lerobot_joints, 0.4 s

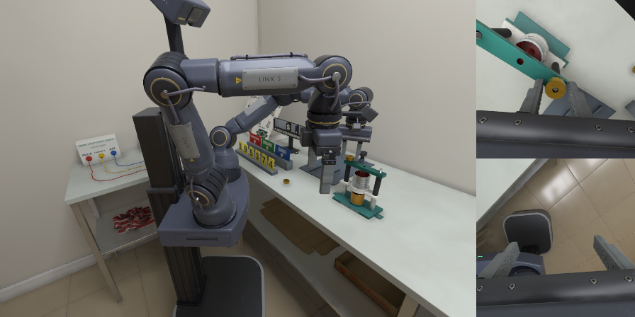R joints 18 -2 17 92 -19 89 0, 365 -317 314, 0 0 -100, 0 -100 0, 110. L joints -9 56 37 54 -46 91 -75, 579 22 193, 0 0 -100, -90 43 0, 36. Torso joints 523. Base. Camera 226 -788 588, -9 90 -43, 100 7 -6
{"right_j1.pos": 17.7, "right_j2.pos": -1.7, "right_j3.pos": 17.2, "right_j4.pos": 92.2, "right_j5.pos": -19.5, "right_j6.pos": 89.3, "right_j7.pos": -0.3, "right_grip.pos": 100, "left_j1.pos": -8.8, "left_j2.pos": 56.4, "left_j3.pos": 37.1, "left_j4.pos": 53.9, "left_j5.pos": -46.4, "left_j6.pos": 90.5, "left_j7.pos": -75.1, "left_grip.pos": 32, "t1.pos": 522.6, "forward.pos": 0.0, "left.pos": 0.0, "turn_left.pos": 0.0}

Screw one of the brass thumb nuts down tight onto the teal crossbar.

{"right_j1.pos": 17.7, "right_j2.pos": -1.7, "right_j3.pos": 17.2, "right_j4.pos": 92.2, "right_j5.pos": -19.5, "right_j6.pos": 89.3, "right_j7.pos": -0.3, "right_grip.pos": 100, "left_j1.pos": -12.3, "left_j2.pos": 54.6, "left_j3.pos": 28.1, "left_j4.pos": 53.9, "left_j5.pos": -39.4, "left_j6.pos": 88.0, "left_j7.pos": -23.8, "left_grip.pos": 32, "t1.pos": 522.8, "forward.pos": 0.1, "left.pos": -0.2, "turn_left.pos": 0.0}
